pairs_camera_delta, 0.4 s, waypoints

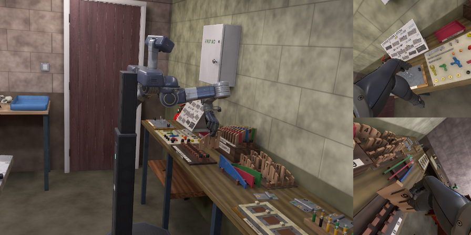R 215 106 2027, -25 97 2, 50 15 -85, 0, tips 15 40 124, 24 55 126, 6 55 125, -10 43 56, -22 41 51. L -182 -166 2643, -8 97 21, -83 5 -55, 96, tips 15 12 123, 21 -106 124, 4 -106 125, -13 -107 122, -28 -104 102. Base. Camera 710, 7 -97 -22

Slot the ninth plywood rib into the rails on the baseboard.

R: position x=-39 y=+27 z=+9 rotation rx=-0.6 ry=+10.7 rz=+3.1 grip=-1 thumb thumb_x=+1 thumb_y=+14 thumb_z=-5 index index_x=-2 index_y=-8 index_z=-3 middle middle_x=-1 middle_y=-6 middle_z=-3 ring ring_x=+0 ring_y=+0 ring_z=+0 little little_x=+0 little_y=+0 little_z=+0 | L: position x=+0 y=+0 z=+0 | base forward=+0 left=+0 turn_left=+0.0
